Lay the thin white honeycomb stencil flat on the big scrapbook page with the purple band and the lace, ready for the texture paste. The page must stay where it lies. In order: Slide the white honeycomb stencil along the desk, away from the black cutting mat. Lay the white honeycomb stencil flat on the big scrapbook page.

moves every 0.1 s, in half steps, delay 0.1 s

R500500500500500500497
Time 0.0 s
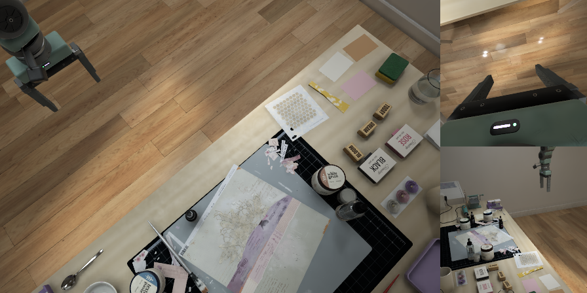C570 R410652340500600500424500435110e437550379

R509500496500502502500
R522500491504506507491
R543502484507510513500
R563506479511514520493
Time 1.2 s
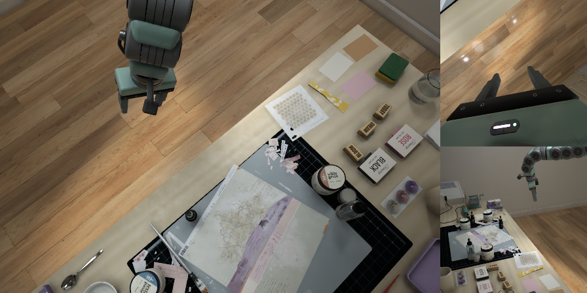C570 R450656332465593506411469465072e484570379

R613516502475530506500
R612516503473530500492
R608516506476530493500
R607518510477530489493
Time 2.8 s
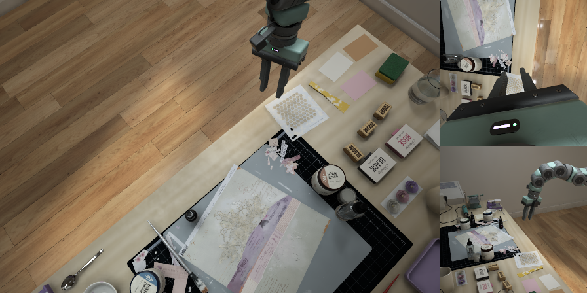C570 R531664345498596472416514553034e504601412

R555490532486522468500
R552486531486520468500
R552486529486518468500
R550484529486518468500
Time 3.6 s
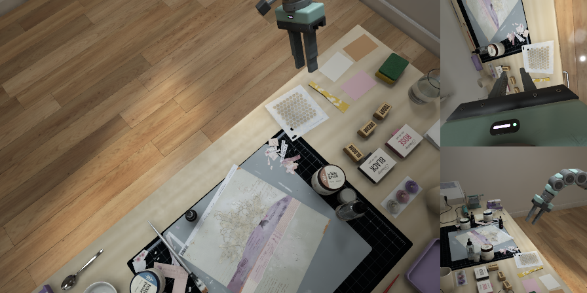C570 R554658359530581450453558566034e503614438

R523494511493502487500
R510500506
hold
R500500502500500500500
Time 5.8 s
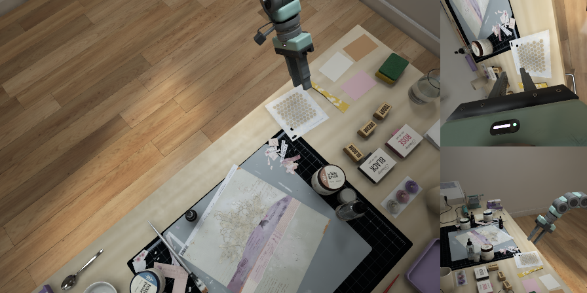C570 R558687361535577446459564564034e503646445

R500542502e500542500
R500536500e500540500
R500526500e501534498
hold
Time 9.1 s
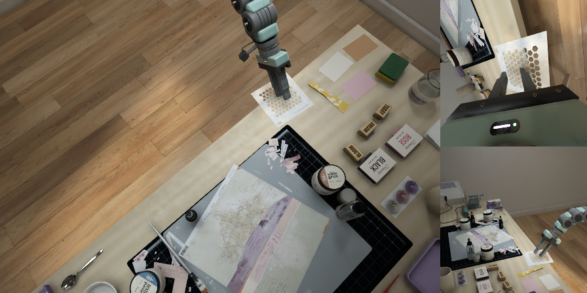C570 R549711368535576445459565564034e494664455

R485488522481500488500
R480498529478500487500
R482496529476500485500
R482498529476500485500
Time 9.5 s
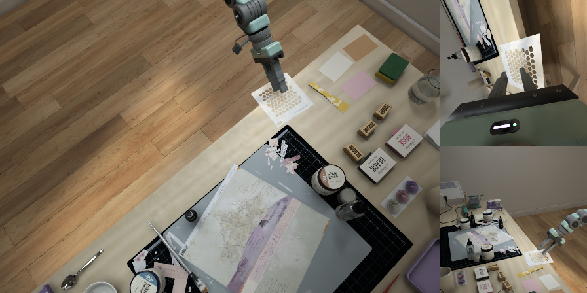C570 R546707372541565436465576555034e487668466

R482498529476500485500
R480498529476500485500
R480498529476500485500
R481500531478500485500
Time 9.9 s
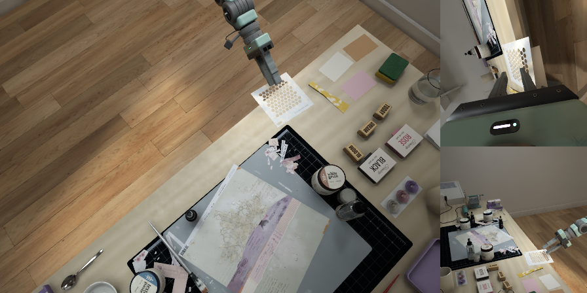C570 R543707377547551428472586543034e478672479

R481500531478498485500
R484502526476498485500
R485508522476500485500
R488516519478500485500
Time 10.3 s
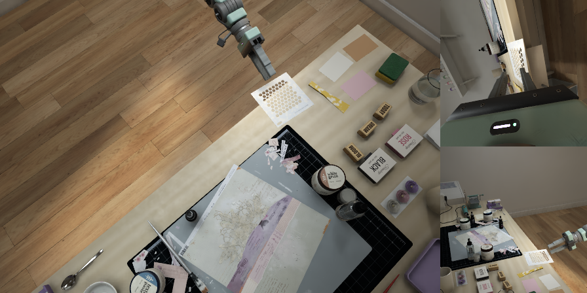C570 R539706383552533421482594528034e470675488

R491518514478500487500
R494526510481500488500
R499530504481500488500
R503528495483500488500
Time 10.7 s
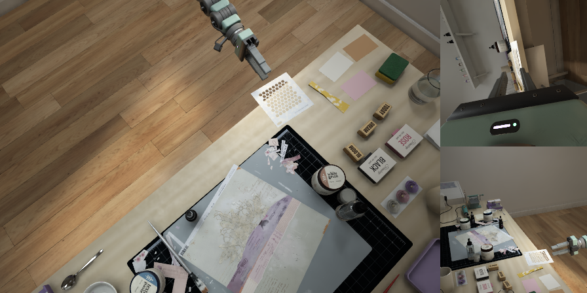C570 R536710387554513417493599511034e468679491

R509524486485500489484
R515514476490500494500
R519504467
R519502469500500500500
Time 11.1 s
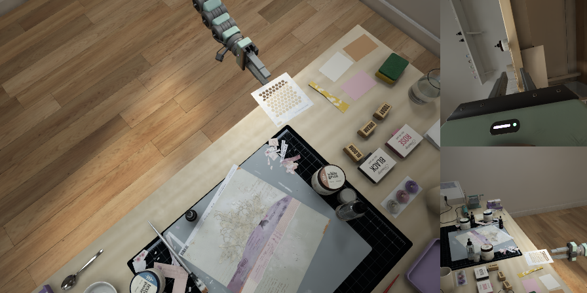C570 R538715384555500416500600500032e472684484

R517500476
R511500485
hold
hold
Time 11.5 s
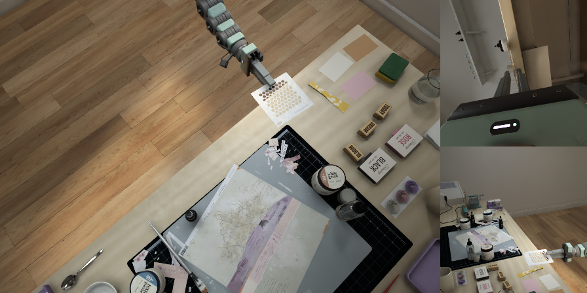C570 R541715379555499416500600500018e475684478

hold
R500500498500500500497
hold
R500500500
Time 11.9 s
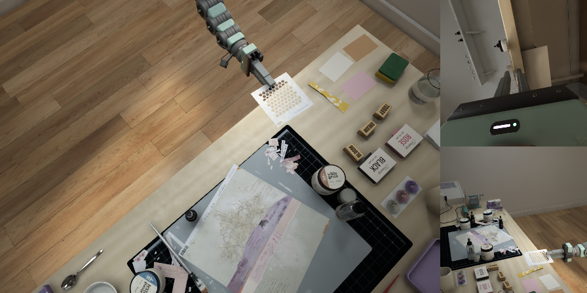C570 R541715379555500416500600500018e475684478

hold
R500500500500500500497
R500500500
R500500500500500500497
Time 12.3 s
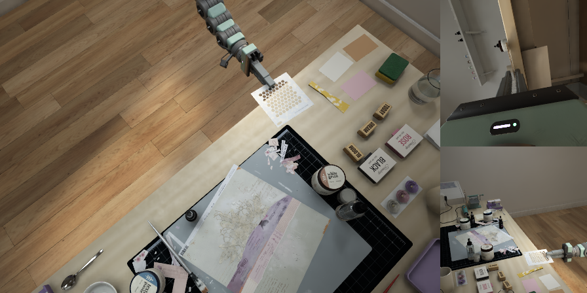C570 R541715379555500416500600500012e475684478

hold
R500500500500500500497
hold
R500498500
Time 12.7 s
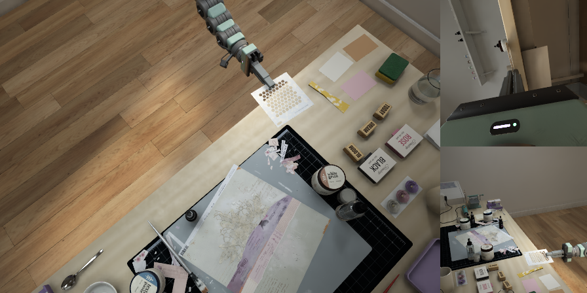C570 R541715379555500416500600500003e475684478

R500486500502500501500
R500470500505500503500
R500448500510500506500
R502432500512500507500
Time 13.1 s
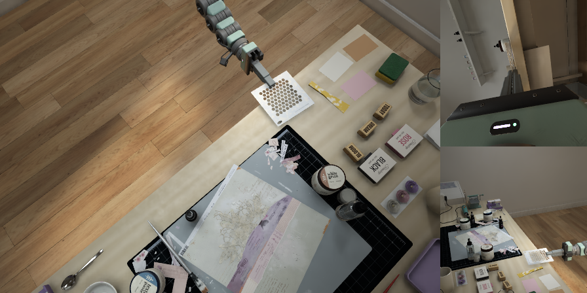C570 R541712379555502416499600502000e474683480

R500418500514500509500
R500408500515500511500
R498408500515500511500
R500414500514500509500
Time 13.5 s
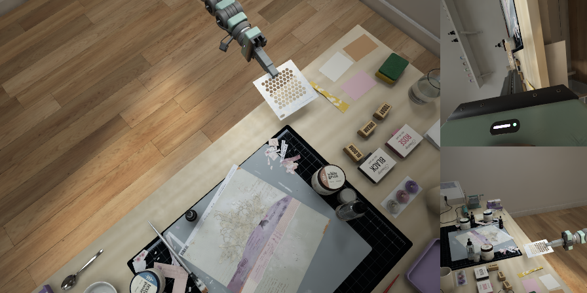C570 R541696379554515417492599512000e471676486

R500432500512500506500e505472495
R499452502507500504500e503480493
R499476502503500503500e501490494
hold
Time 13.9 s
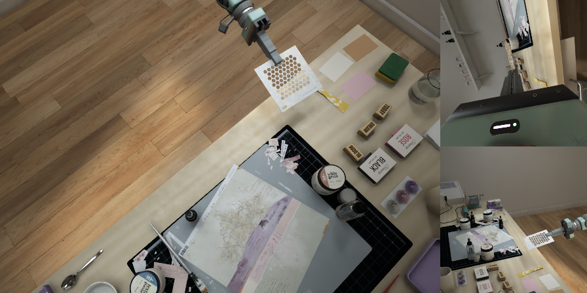C570 R541681379553525419487597521000e472669486

R501498498500500500500
hold
R500500500
B501495500
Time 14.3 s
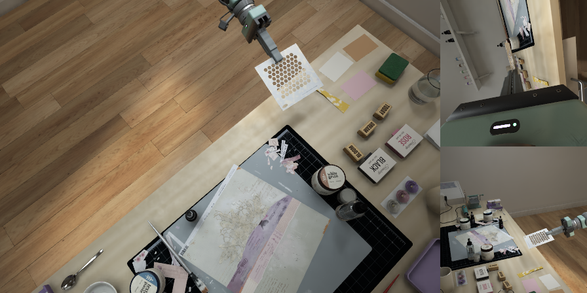C570 R541680379553526419486597521000e472669485

B502485500
B504472500
B506460500
B508450500
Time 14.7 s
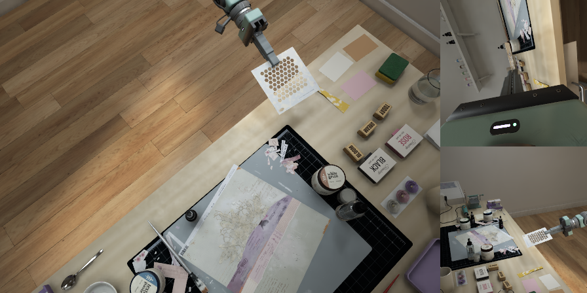C570 R537680375553525419486597521000e468669481

B509443501
B510439501
B510438500
B509440500
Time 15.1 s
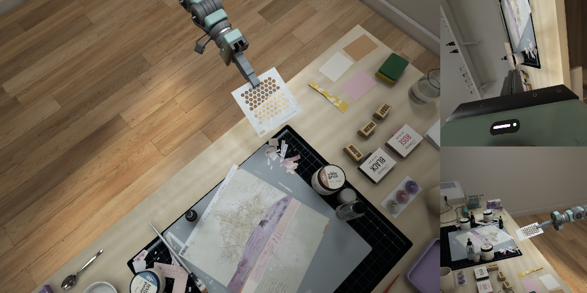C570 R521680356553525419486597521000e453669462

B509444500
B508451501
B506460501
B504471500
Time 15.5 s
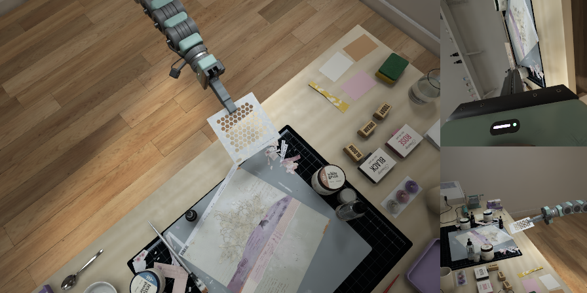C570 R507680339553525419486597521000e436669443

B503484500
hold
hold
hold
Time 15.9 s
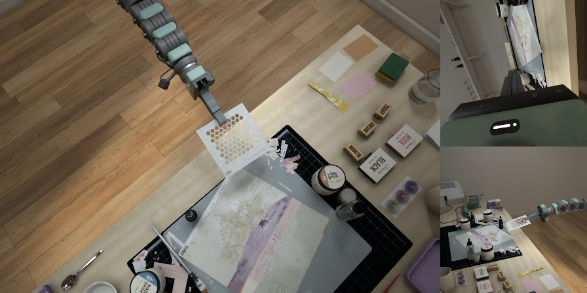C570 R500680330553525419486597521000e431669436

hold
hold
R505500485
R509500467
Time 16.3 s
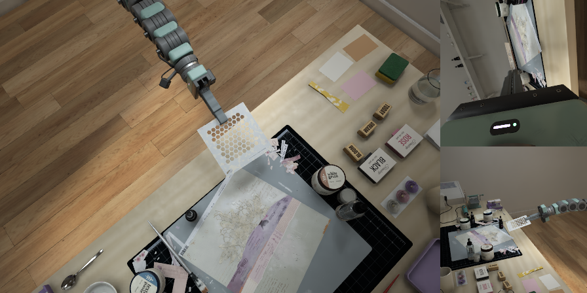C570 R500680331553525419486597521000e431669437

R516498445502500502500
R521500430505500503500
R527498412505500503500
R527504404505500503500
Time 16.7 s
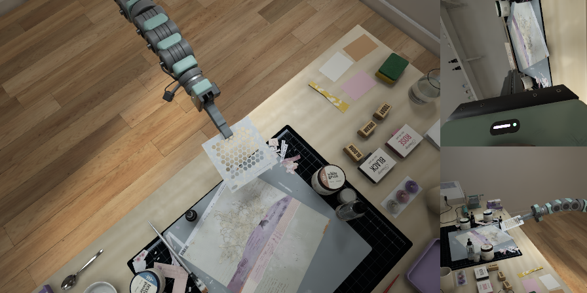C570 R504680318553527420485596523000e434669425

R529504401505500503500
R529508401507500505500e527482393
R527510404510500506500e529476395
R527514404510500508500e534472398
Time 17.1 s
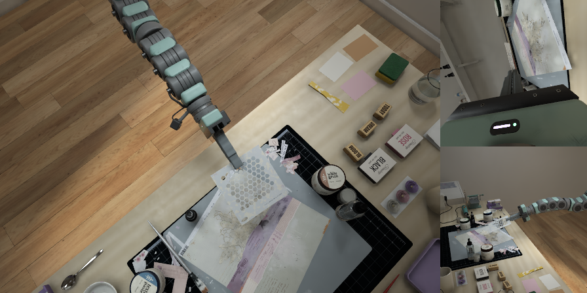C570 R510681297552531421483595526000e440667404

R528516407510500508500e537468401
R527522410512502508500e540464407
R525524414514502507500
R527524420512500508500
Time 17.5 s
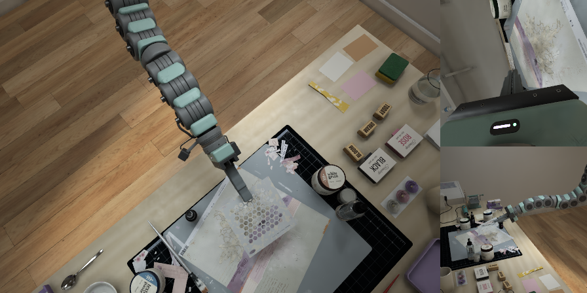C570 R516685277550539423479592533000e448661383

R521534432510500506500
R519546447508500506500
R513550468
R509542486
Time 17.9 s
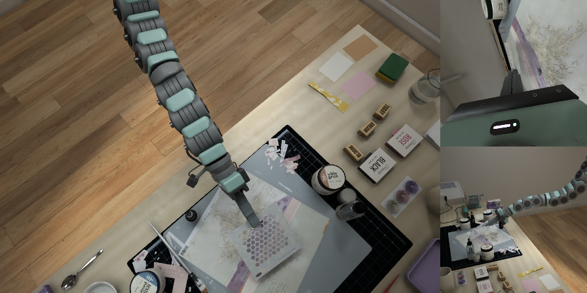C570 R520692263549546426475589538000e457653367

R502542500
R502528500
R502516500
hold
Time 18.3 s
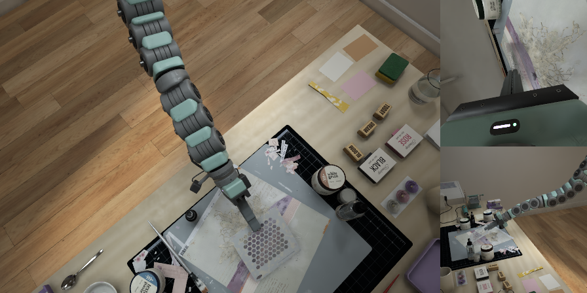C570 R521699262548546426475589539000e460653365

hold
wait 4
R502500502
hold
hold
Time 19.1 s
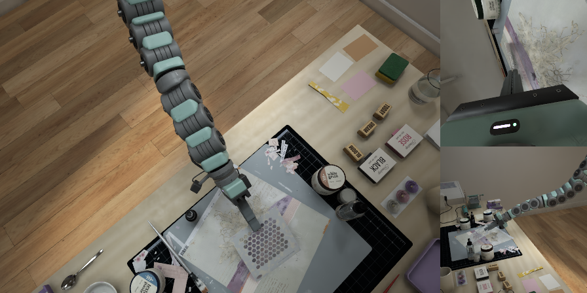C570 R521700262548546426475589539000e461653365

hold
R500500500500500500528
hold
hold
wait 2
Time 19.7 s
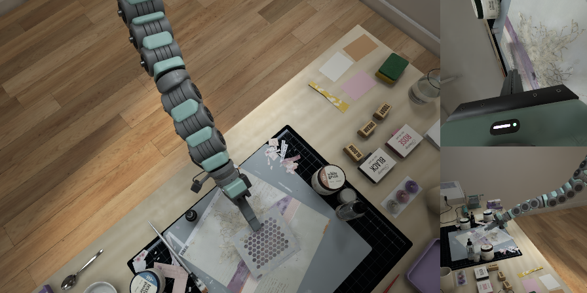C570 R521700262548546426475589539002e461653365

hold
hold
hold
R500500500502500500500
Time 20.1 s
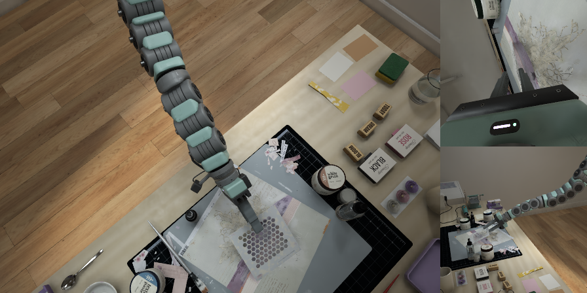C570 R521700262548546426475589539028e461653365

R500506500505500503500
R498512500510500506500
R499518504514500509500
R497520505517500512500
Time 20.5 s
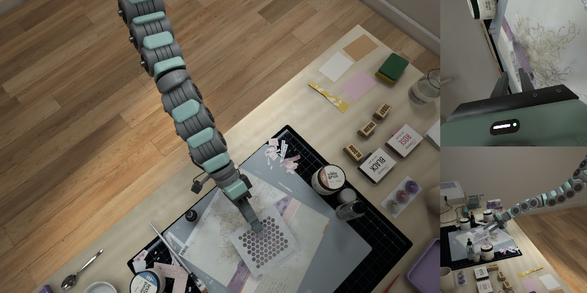C570 R521701262547550428473587542028e461652364

R497522505520500514500
R495524505522500514500
R495524505521500512500
R497522505519500512500
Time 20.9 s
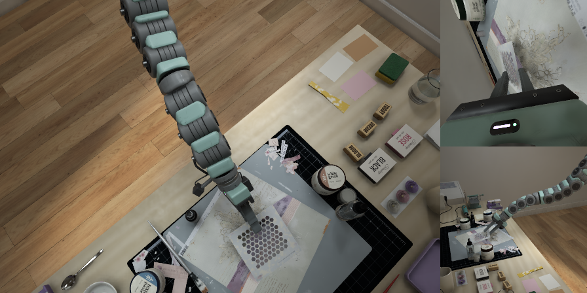C570 R520706263542565436465576554028e464647359

R498516502515500511500
R499514504512500509500
R494508510
R491502512
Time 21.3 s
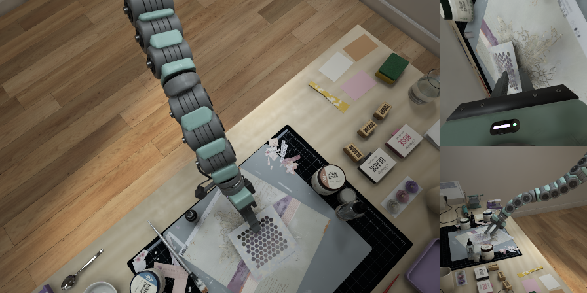C570 R520709264538573443460568561028e469641355

R488502517
R489500515
R491496514
R489494517502500500500
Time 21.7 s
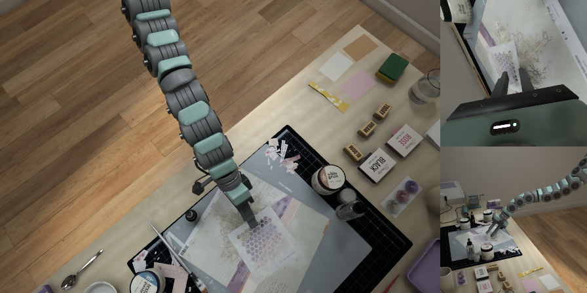C570 R517709267537574443460568562028e466643357

R491480516
R492464512500500498540
R489454515498500498540
R484440518493500497540
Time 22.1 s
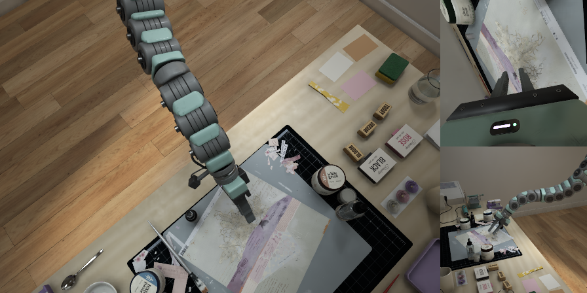C570 R515704271537574443460568562028e462645360

R482424527490500494540
R479416534488500491540
R479420534488498491540
R484430528488498491540
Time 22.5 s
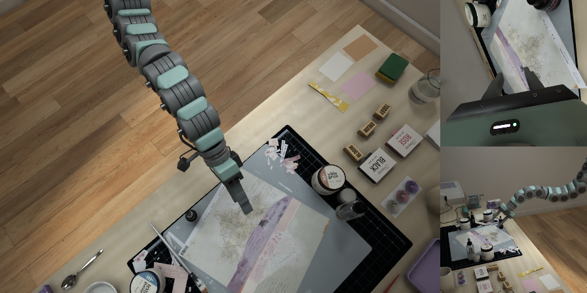C570 R511688277540567438463574557058e452647367

R488446519490500492540
R491466512493500495539
R495482505e482498504
R498494500500500498500
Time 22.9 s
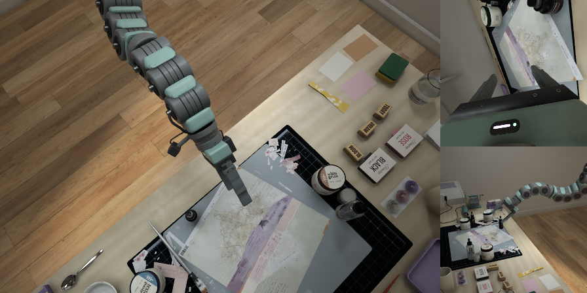C570 R509678281543562434466579552089e445648372

hold
hold
hold
hold
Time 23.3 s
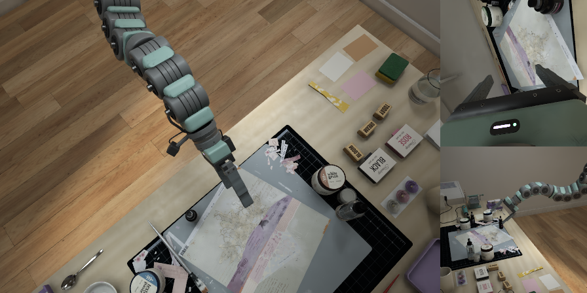C570 R509677281543561434467579552110e444648371

hold
hold
hold
hold
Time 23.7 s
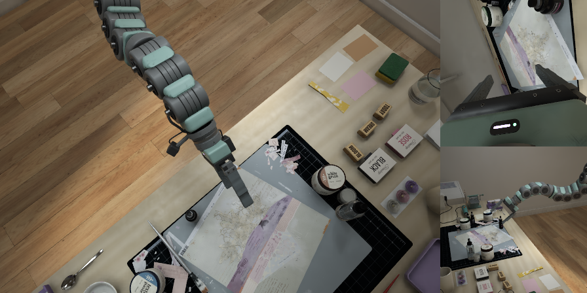C570 R509677281543561434467579552110e444648371

hold
hold
hold
hold
